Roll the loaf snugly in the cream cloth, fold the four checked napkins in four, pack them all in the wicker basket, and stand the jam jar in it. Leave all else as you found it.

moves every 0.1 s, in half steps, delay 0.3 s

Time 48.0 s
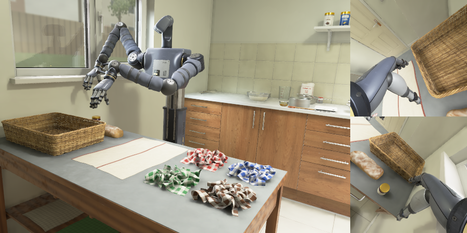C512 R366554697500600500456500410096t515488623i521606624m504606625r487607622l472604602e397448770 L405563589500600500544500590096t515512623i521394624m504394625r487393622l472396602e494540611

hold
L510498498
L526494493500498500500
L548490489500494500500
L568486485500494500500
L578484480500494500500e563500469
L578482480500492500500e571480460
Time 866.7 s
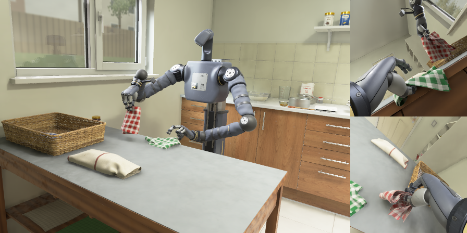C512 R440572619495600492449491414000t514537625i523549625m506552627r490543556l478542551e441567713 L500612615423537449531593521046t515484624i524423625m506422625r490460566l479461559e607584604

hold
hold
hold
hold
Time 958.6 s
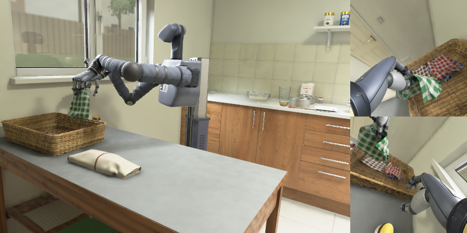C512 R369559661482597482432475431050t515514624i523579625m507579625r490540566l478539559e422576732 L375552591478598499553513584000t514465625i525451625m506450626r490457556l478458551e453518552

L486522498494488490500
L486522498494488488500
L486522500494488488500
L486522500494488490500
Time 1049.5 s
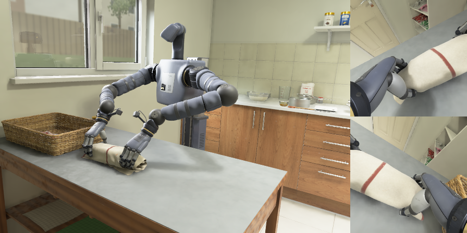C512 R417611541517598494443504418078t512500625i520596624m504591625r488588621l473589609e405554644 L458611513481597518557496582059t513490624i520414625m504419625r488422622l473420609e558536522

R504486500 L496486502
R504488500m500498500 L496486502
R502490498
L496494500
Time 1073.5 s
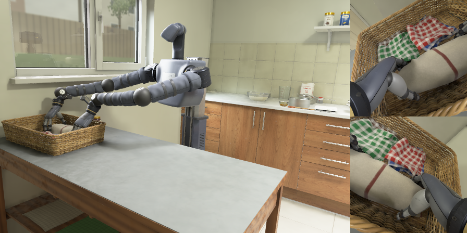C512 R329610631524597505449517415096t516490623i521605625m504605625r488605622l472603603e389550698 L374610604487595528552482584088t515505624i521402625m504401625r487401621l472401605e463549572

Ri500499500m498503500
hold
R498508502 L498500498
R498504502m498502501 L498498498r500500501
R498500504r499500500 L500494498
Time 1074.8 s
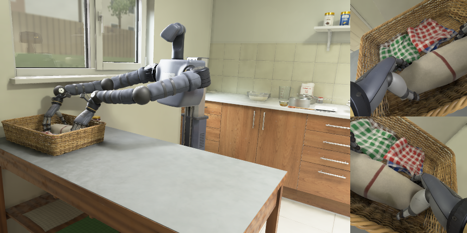C512 R328608631525597507449519416096t516490623i521604625m502607626r487605622l472603603e389549698 L373606603487595528552482584088t515505624i521402625m504401625r487401621l472401605e463547570

R498468498 L500468496
R498468496 L500468496500500502500
R500468496500500502500 L498468496
R498472496 L498472498498500500500
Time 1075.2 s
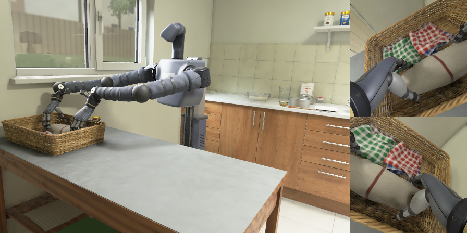C512 R328602631525597506449519416096t516490623i521604625m503605625r488605622l472603603e388546698 L373601603487595527552483584088t515505624i521402625m504401625r487401621l472401605e463544569

R498478498 L500478498
R500486498 L500486500
hold
hold
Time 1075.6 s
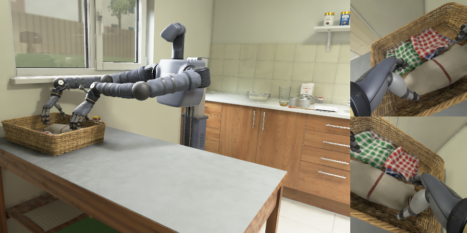C512 R327595630524597506449518416096t516490623i521604625m504605625r488605622l472603603e387543699 L373594602486595527552484584088t515505624i521402625m504401625r487401621l472401605e462541568

hold
R500500500498500500500
hold
L502500502
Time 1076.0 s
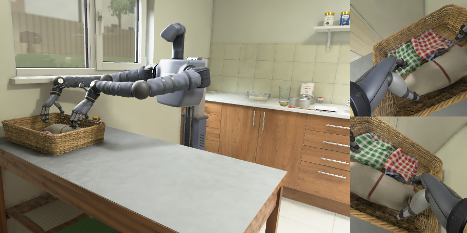C512 R327593630524597506449518416096t516490623i521604625m504605625r488605622l472603603e387542699 L373592602486595527552484584088t515505624i521402625m504401625r487401621l472401605e462540568

hold
hold
hold
hold
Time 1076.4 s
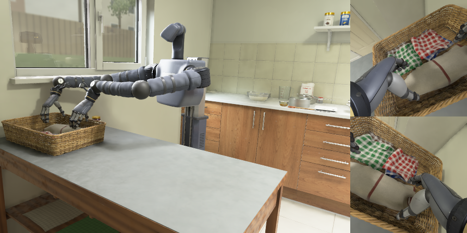C512 R327594630524597505449517416096t516490623i521604625m504605625r488605622l472603603e387543699 L373592602486595527552484584088t515505624i521402625m504401625r487401621l472401605e462540568

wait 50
R502492500 L502490498
R502482500 L502480498
R504470500 L504470498
R504462500 L504464498e502476490
R504458502 L504460496
R506458500 L504460496
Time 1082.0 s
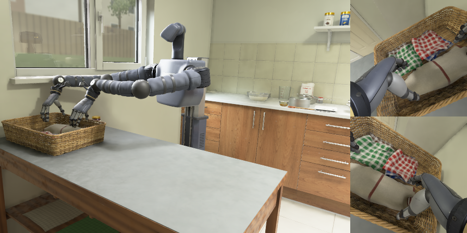C512 R327591630524597505449517416096t516490623i521604625m504605625r488605622l472603603e387542700 L373590602486595527552484584088t515505624i521402625m504401625r487401621l472401605e462539568

R506460500 L506460496
R506462500 L506460494t500504500i500496500m500496500r500496500l500497499
R510466504500502500500 L512464490498500500500t500511497i500488496m500488498r500488498l500492495e508468482
R516472512500504502500 L522472486498502500500t500517493i500483492m500484494r500482493l500486491e509464474
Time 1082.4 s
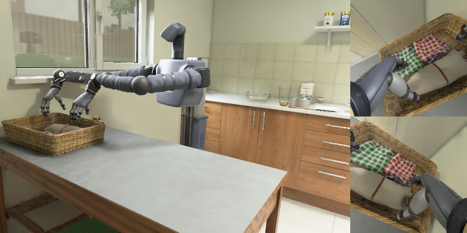C512 R328582630524597505449517416096t516490623i521604625m504605625r488605622l472603603e387539701 L374581601486595527552484584088t515505624i521402625m504401625r487401621l472401605e462534566

R524482519500506506500 L532480479496504500500t502521489i500478486m500478488r500476486l498479483e519470462
R531490525498508506500 L541486473494504498500t500521486i500480485m500480485r501483488
R533492527498508506500 L545488469492504498500t497513489m500486489
R531490525498508506500 L543488469494506498500t499506494i500494495r500494495l499495495
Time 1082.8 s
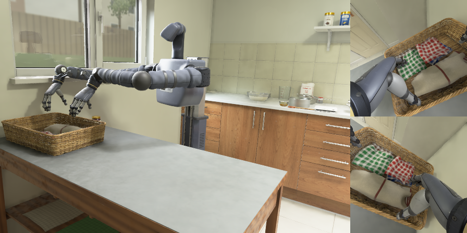C512 R331576632522597505447516417096t516490623i521604625m504605625r488605622l472603603e387536704 L377574599486596525552485584096t515519620i521387620m504387621r487386617l473391599e464528562

R531492525500508506500 L543488471494506496500t501502497l499496495
R531492525498508506500 L543488471494506496500l499497496
R533492527498508506500 L543488471492506498500
R531492527498508506500 L543488469492506498500t500500499e531486465
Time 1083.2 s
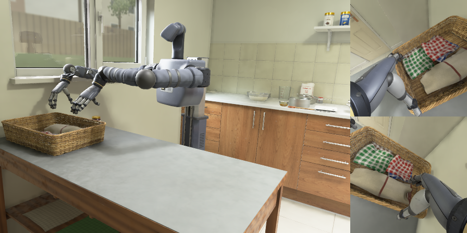C512 R337574637517598502441512420096t516490623i521604625m504605625r488605622l472603603e390536717 L387572592488597521555489583096t514536608i521371607m504370608r488371606l470378587e469526553

R531492527498508506500e521482546 L545488469494504498500e533482463
R531492527500508506500 L545488469494504498500
R531494527500508506500 L543490469492506496500
R533500529500508506500 L541494469492506496500
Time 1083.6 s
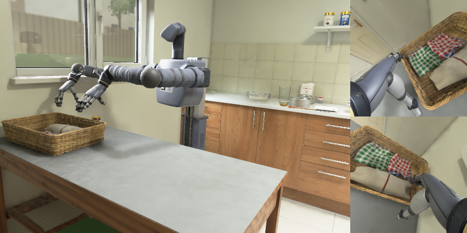C512 R344573643513599500436508424096t516490623i521604625m504605625r488605622l472603603e395534727 L396569585490598516559493581096t516536606i521370607m504370608r487369604l470376585e475524545

R531506533500510504500 L541498469494506498500
R531510535500510502500 L543498467494506498500
R531512535500510504500 L543500467492506498500
R531512535502510504500 L541500467492504498500
